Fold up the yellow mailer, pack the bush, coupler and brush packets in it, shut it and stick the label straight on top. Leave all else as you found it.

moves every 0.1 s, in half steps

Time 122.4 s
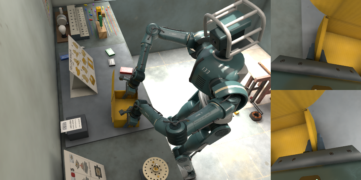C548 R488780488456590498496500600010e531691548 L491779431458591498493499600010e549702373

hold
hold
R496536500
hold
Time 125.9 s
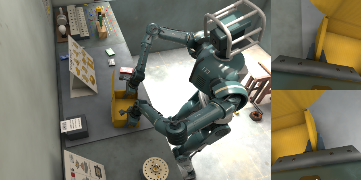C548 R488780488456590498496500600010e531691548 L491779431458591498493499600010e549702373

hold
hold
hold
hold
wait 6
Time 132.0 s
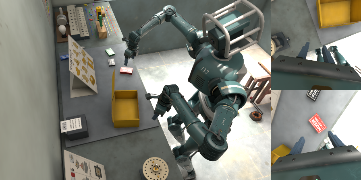C548 R497753548485598508553501585080e561682590 L533735420475596508529500596044e577682347

hold
R500500500
hold
hold
R498498499 L500500500
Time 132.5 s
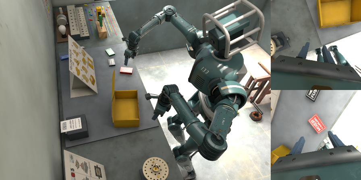C548 R497753548485598509553500585080e561682590 L532735420475597508529500596044e577682347

L500498500
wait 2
R500500500
hold
B500498502
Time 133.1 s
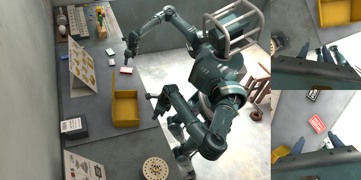C548 R496752548485598509553500585080e561682589 L533735420475597508529500596044e577682347

B501493507
B501486513
B502478519
B503472525
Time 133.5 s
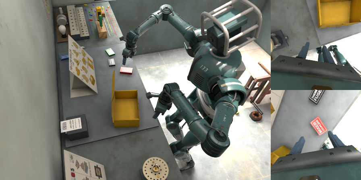C548 R492752549485598508549500587080e556682593 L534735423475597507525500597044e581682351

B504468528
B504467530
B503468529
B503470527
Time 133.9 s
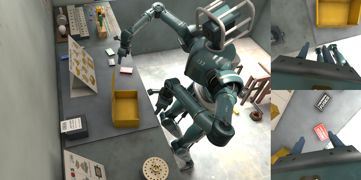C548 R483752551484598507542500591080e543682600 L535735429475597505517500599044e588682362

B503475523
B502481518
B501488511
hold
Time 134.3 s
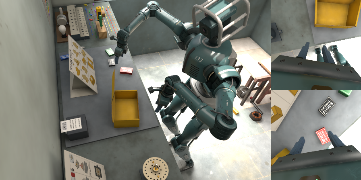C548 R478752552484598506537500593080e535682604 L536735433474597503512500599044e593682368

hold
hold
hold
hold
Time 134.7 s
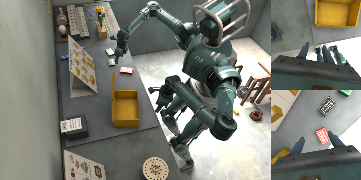C548 R478752552484598506537500593080e535682604 L536735432474597503512500599044e593682368

hold
hold
R489502528500510500500
R476504560500520500500
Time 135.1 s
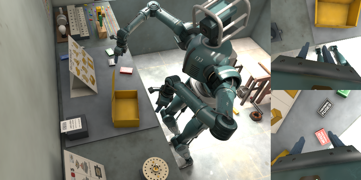C548 R477753556484598507542500591080e535682605 L536735432474597504512500599044e593682368

R467506590500530500500
R462508606500536500500
R458508613500540500500e515508516
R456508614500540500500e507504508
